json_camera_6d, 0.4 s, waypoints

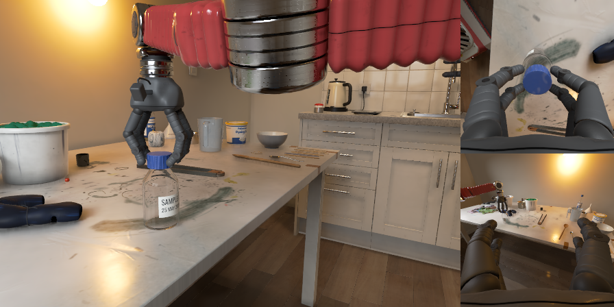R 608 -226 816, -99 3 15, 14 -22 97, 126, tips 18 -74 147, 18 74 147, -18 74 147, -18 -74 147. L -135 7 601, -1 98 19, -98 -5 19, 41, tips 18 28 146, 18 -29 146, -18 -29 146, -18 29 147. Camera 260, 1 -98 -19
{"right": {"position": [0.608, -0.226, 0.816], "rotation": [-0.062, -0.975, -0.213, 0.138, -0.220, 0.966], "gripper": 0.126, "thumb": [0.018, -0.074, 0.147], "index": [0.018, 0.074, 0.147], "middle": [-0.018, 0.074, 0.147], "ring": [-0.018, -0.074, 0.147]}, "left": {"position": [-0.135, 0.007, 0.601], "rotation": [-0.197, 0.182, -0.963, -0.980, -0.047, 0.192], "gripper": 0.041, "thumb": [0.018, 0.028, 0.146], "index": [0.018, -0.029, 0.146], "middle": [-0.018, -0.029, 0.146], "ring": [-0.018, 0.029, 0.147]}}

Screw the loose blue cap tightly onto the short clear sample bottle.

{"right": {"position": [0.608, -0.226, 0.816], "rotation": [-0.061, -0.975, -0.214, 0.138, -0.220, 0.966], "gripper": 0.126, "thumb": [0.018, -0.074, 0.147], "index": [0.018, 0.074, 0.147], "middle": [-0.018, 0.074, 0.147], "ring": [-0.018, -0.074, 0.147]}, "left": {"position": [-0.136, 0.006, 0.601], "rotation": [-0.199, 0.182, -0.963, -0.980, -0.047, 0.193], "gripper": 0.027, "thumb": [0.018, 0.021, 0.146], "index": [0.018, -0.021, 0.146], "middle": [-0.018, -0.022, 0.146], "ring": [-0.018, 0.021, 0.146]}}
